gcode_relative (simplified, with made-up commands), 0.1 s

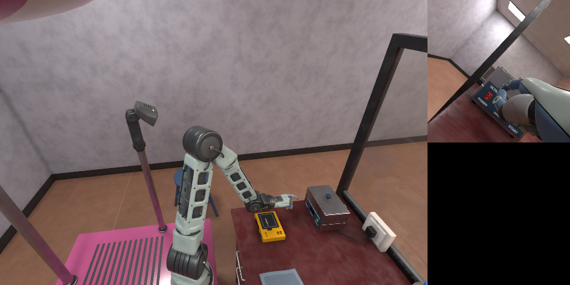R 762 133 51, 59 2 -81, 81 3 59, 0, tips 28 66 79, 25 92 102, 5 34 54, -9 31 50, -19 32 46. Camera 353 -554 911, 6 84 -54, 99 -11 -5

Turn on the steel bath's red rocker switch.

G91 G1 X3.4 Y1.8 Z4.3 A-0.4 B-1.5 C-0.9 S0.0
